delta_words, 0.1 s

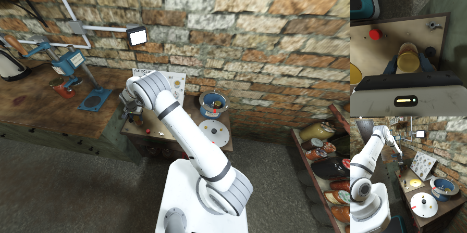R -277 707 481, 0 100 0, -98 0 18, 54. Camera 788, 0 82 58, 100 0 0

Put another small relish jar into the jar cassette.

R right 41 up 33 away 12 ccw 3 close 10
